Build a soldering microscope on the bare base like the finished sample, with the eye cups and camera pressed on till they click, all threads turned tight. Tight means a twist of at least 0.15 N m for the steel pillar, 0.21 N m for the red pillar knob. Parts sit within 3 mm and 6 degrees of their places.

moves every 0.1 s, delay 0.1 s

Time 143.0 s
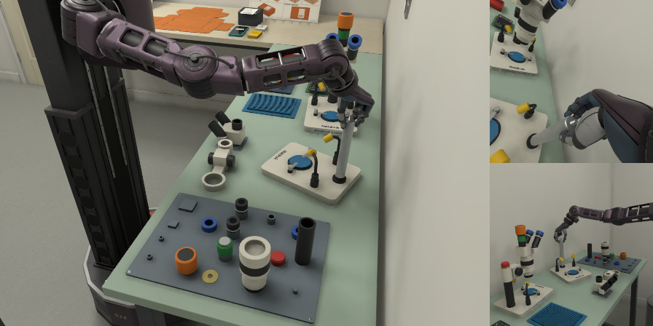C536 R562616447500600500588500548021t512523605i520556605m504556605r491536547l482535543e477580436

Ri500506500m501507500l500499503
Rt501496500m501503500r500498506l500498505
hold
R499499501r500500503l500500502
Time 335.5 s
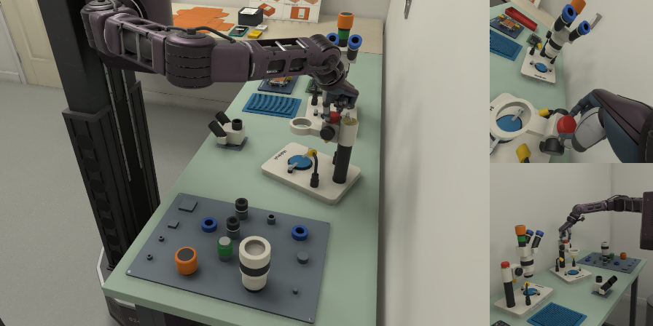C536 R554614453500600500575500566015t513520604i513558605m506537555r492534550l482533545e477564411

R501484500
R505486498m500501499r500501499l500501499
R510491495500500501500
R515497492500500502500
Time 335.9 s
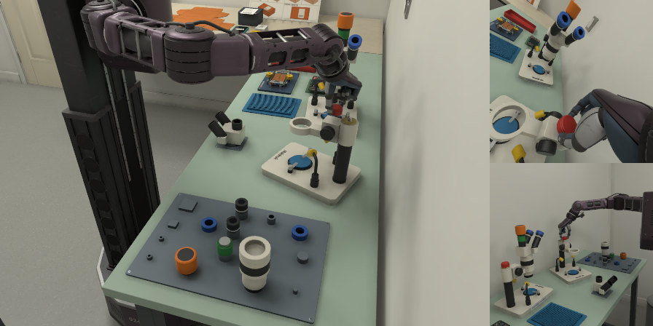C536 R555608452500600500575500566015t513520604i513558605m506537553r492535548l482533544e477561411

R517500491
R514501493500500501500r500501499l500501500
R509501495
R504501498
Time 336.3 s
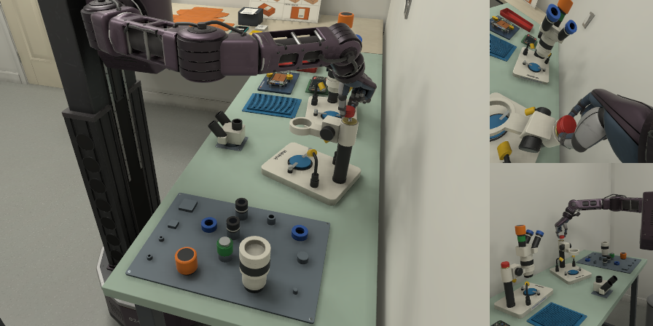C536 R561608448497600500575502566015t513520604i513558605m506538553r492535548l482534543e482563416

hold
hold
hold
hold
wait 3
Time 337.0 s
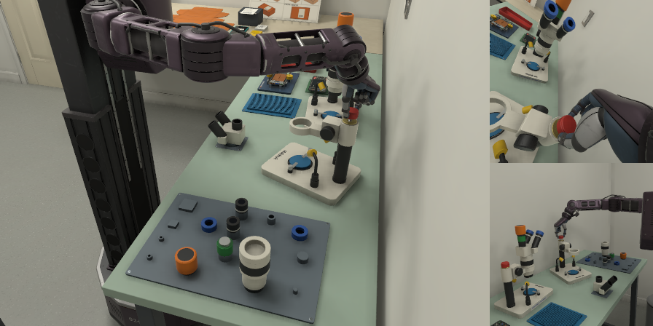C536 R563609447497600500575502566015t513520604i513558605m506538553r492536547l481535543e483564418

R499501502499500501500
R499502502
R500502502
hold
R499501501
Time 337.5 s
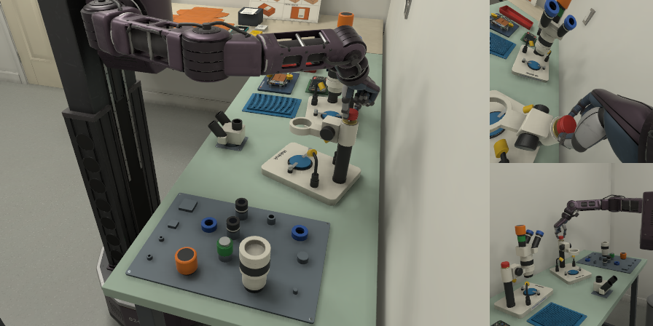C536 R563609447496600499575503566015t513520604i513558605m506538553r492536547l481535543e483564418

R499501501
R499502501
hold
R499501501
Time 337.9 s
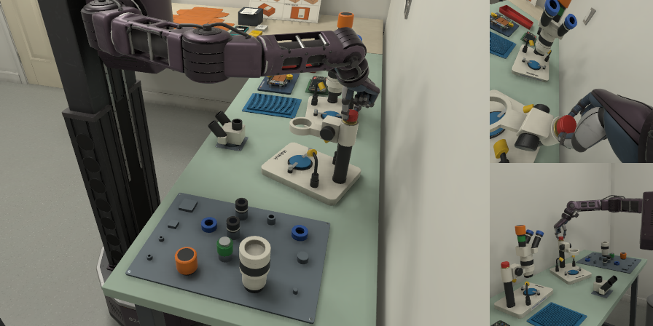C536 R563610447496600500575503566015t513520604i513558605m506538553r492536547l481535543e483564418

Rt502514497
R499499501
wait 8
Rt500504499i500496499m500500501r500500501l500500501
Rt500496500i500504500m500500502
Rt499495500i502504500r500499502l500499502
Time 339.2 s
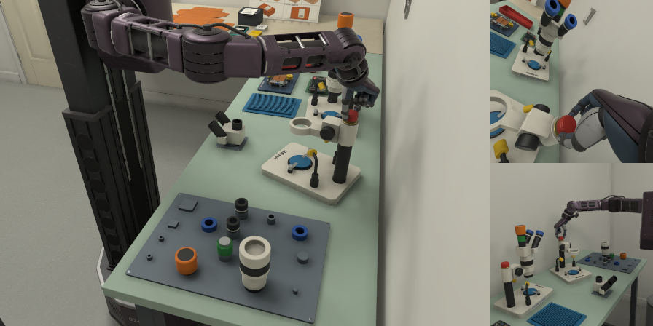C536 R563610447496600500575503566016t513519604i513559605m506538553r492536547l481535543e483564418

Rt494497500i507502500m500500502r500499502
Rt488501500i512498500m500500502
Rt485506500i514495500r500500502l501500501
Rt489508500i509493500m500500502l501500501
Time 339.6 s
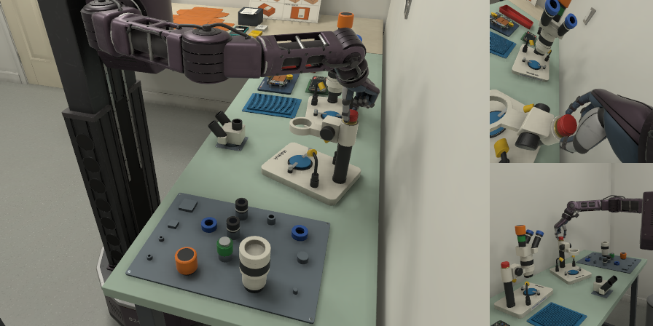C536 R562610447496600500575503566020t504517604i523561606m506538556r492535550l481534545e483564418

Rt497509500i502492499
Rt505511499i496490498l500500501
Rt509511499i494489498
Rt509507500i494492498m500500501r500500501
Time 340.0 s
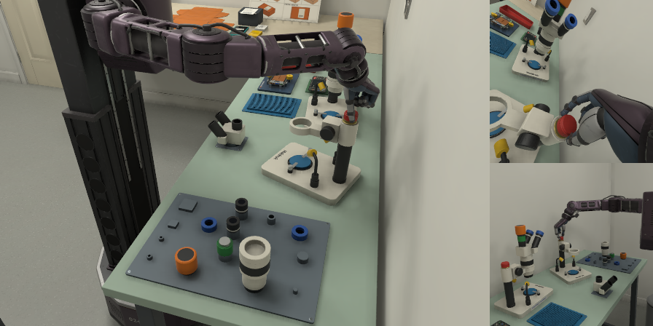C536 R562610447496600500575503566007t498525604i527553605m506538557r492535551l482534546e483564418

Rt509506500
Rt510506499i494493497
Rt511507498i494493497l500500501
Rt511507498i493493497
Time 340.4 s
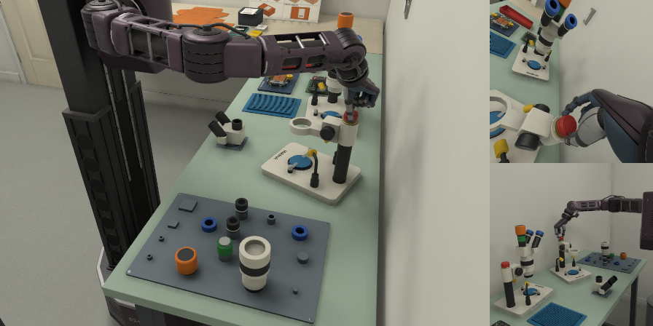C536 R563610447496600500575503566010t501523605i524554605m506538558r492535552l482534547e483564418

Rt512508498i493492498
Rt511509498i493491498
Rt510510498i494490498
Rt508511497
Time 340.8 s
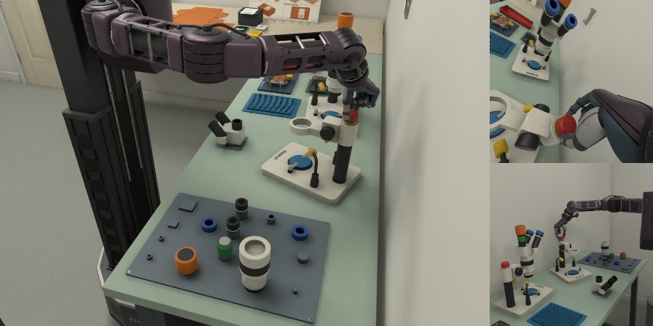C536 R563610447496600500575503566015t510520605i516558606m506538558r492535552l481534547e483564418

Rt504499500i497501500
Rt502496499i498504499
Rt501496500i499504500
Rt496497500i504503500
